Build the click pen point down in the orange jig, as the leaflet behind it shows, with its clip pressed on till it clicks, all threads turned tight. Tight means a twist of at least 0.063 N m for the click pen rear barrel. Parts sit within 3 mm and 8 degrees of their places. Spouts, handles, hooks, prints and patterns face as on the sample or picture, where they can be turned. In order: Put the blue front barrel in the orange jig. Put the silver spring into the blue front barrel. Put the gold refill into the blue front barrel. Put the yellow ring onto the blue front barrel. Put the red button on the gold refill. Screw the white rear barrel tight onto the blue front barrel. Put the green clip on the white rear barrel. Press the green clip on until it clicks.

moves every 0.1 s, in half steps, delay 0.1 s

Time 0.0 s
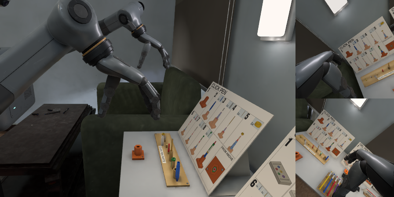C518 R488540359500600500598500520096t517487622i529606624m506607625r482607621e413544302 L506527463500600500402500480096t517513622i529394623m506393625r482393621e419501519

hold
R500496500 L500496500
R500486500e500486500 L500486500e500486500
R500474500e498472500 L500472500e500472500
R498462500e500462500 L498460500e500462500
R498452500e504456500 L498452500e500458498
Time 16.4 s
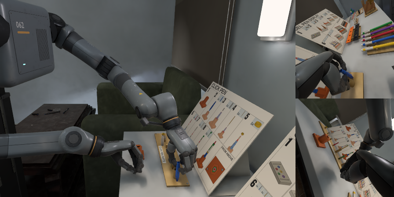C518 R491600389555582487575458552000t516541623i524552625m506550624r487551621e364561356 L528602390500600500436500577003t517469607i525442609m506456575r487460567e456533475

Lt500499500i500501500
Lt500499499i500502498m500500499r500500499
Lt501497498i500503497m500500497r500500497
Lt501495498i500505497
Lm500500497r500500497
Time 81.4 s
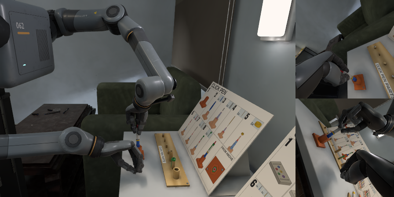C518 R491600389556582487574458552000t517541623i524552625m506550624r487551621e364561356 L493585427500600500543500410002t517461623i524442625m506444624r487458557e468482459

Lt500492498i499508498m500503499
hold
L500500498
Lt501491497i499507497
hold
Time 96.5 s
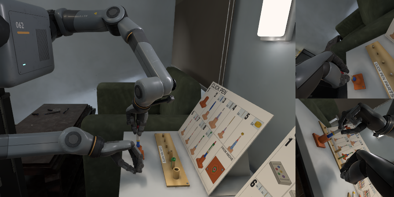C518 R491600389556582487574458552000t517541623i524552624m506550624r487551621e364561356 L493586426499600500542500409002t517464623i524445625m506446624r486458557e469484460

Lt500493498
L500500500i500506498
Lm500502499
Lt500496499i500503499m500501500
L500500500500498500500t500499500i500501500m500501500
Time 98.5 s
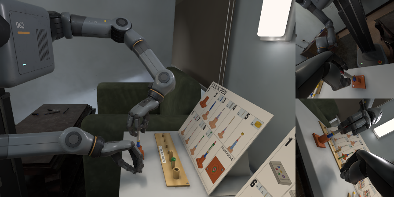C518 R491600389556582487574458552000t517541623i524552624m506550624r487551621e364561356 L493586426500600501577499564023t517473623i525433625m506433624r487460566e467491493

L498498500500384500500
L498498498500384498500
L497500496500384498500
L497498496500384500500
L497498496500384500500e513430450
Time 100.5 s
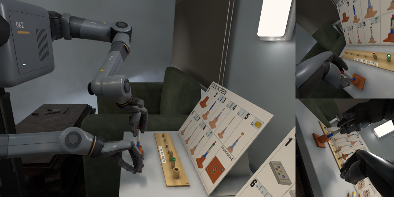C518 R491600389556582487574458552000t517541623i524552624m506550624r487551621e364561356 L492586426500600500450500414023t517473623i525433625m506433624r487460566e469496483

L500498500500506498500t500496500i499506500m500504500
L500498500500506498500t500496500i499506500m500505500
L500500500500506500500t500496500i499506500
L500500500500508500500t500496500i499506499m500505500
L500500500500508500500t500496500i499506499m500505500
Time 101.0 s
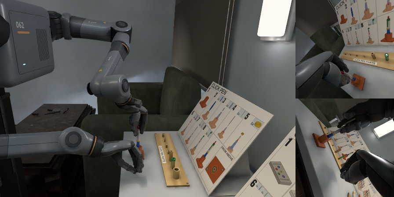C518 R491600389556582487574458552000t517541623i524552624m506550624r487551621e364561356 L492585426500600500445500416010t517467623i524442625m506440624r487460566e469495484

L500500500500512500500t500501500i500501500m500505500
L500500500500542500500m500505500
L500500500500574500500t500495499i500503499m500501499e495464535
L498500500500588500500t501486496i499507498m500502498r500500498
L498500502500592500500t502480494i499509497m500504497r500500497e487458552
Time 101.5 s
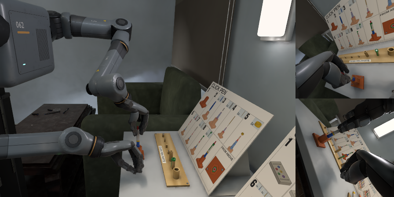C518 R491600389556582487574458552000t517541623i524552624m506550624r487551621e364561356 L493585426500600500421500439006t517467624i524444625m506446625r487460566e469491488

L498500500498592500500t502482493i499510496m500507496e483456553
L500500500498592500500t501483494i499511496m500508496r500500497
L500498500498592498500r500500497e475470556
L500498502498592498500r500500497
L500498502498592500500r500500497e477474540
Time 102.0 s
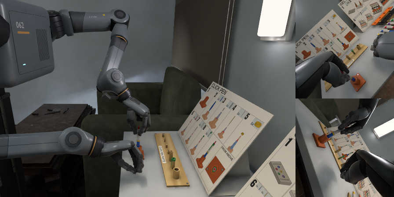C518 R491600389556582487574458552000t517541623i524552624m506550624r487551621e364561356 L492586426500600501402500521002t517463623i524445625m506445624r487460562e464481502

L502498500498592500500
L502498500498592500500r500499497
L502498502498592500500
L502498502498592500500
L504498499500592502500r500499499
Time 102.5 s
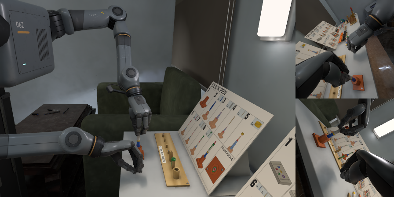C518 R491600389556582487574458552000t517541623i524552624m506550624r487551621e364561356 L492586426501600500453500588001t517463623i524446625m506445624r487459558e460478510

L504498499500590502500
L504498497498592500500
L504498497498592500500
L504498497500590500500
Ri500498499 L502500498500592500500
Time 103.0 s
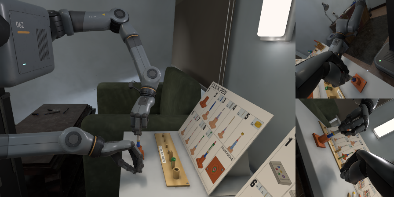C518 R491600389556582487574458552000t517541623i524552624m506550624r487551621e364561356 L492586427501600500537500593001t517463623i524446625m506445624r487458557e464482501

L501500496500592502500
L503500495500590502500
Ri500498500 L503500495500590500500
L501500496500592500500
L499500496500592500500
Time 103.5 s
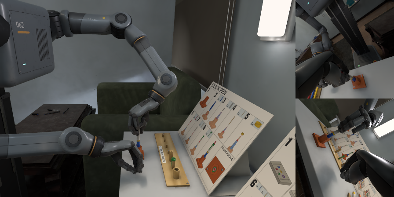C518 R491600389556582487574458552000t517541623i524552625m506550624r487551621e364561356 L493586427500600500595500531001t517463623i524445625m506445624r487458557e470487482

Ri500497499 L499500494500592500500e501512433
L499500494500592498500
L499500496500592498500
Ri500497499 L499500496500592500500
L499500496502592500500t497484494i499512495m500505498r500499500e494484460
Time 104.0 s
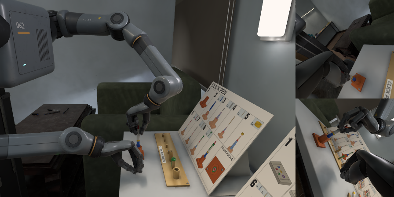C518 R491600389556582487574458552000t517541623i524552625m506550624r487551621e364561356 L493586427500600499585500448001t520463623i524445625m506447623r487458557e470488465

Ri500498499 L499500496500586500500t496486495i499511495m500503498
L498500498500554500500t495488495m500502499
Lt495490497i499511496m500500499
Lt495489496m500501500
Lt495487495i499512495
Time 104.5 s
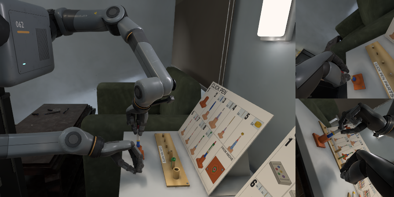C518 R491600389556582487574458552000t517541623i524552625m506550624r487551621e364561356 L493586426500600500542500409000t520463623i524444625m506448623r486457557e468484459

Lt496490496i499510496
Ri500497499 L500500500500498500500t499497499i500503499m500500499
L500500500500494500500t500501500i500499500
L500500500500494500500t500501500i500499500m500498500
L500500500500494500500t500502500i500499500m500498500
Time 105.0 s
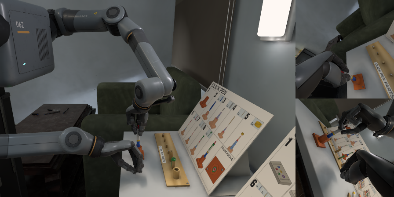C518 R491600389556582487574458552000t517541623i524552625m506550624r487551621e364561356 L493586426500600501544501410002t520464623i524442626m506448623r486457557e468484459

L500500500500494500500t500502500i500499500m500497500
L500500500500486500500t499506500i501494499m500492500r500501501
L500500500500448498500t498509500i501489499m500486501r500501505
L500500500500406498500t498507500i501492499r500502506
Ri500498499 L500500502498388500500t498503500i500497500m500494501r500502506
